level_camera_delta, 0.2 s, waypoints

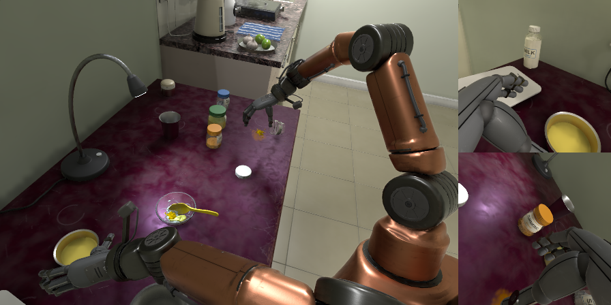R 148 543 805, -2 100 -2, -100 -2 -3, 75, tips 12 -4 105, 18 83 105, 3 82 105, -10 84 102. L -257 532 284, -55 57 60, 73 -1 68, 81, tips 12 24 95, 18 -103 96, 3 -104 96, -11 -104 93. Camera 634, 5 65 76, 100 -8 0

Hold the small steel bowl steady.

R511492506492511506503t500499500i500501500m500502500r500502500 L500500500t500499500i500501500m500500500r500500500
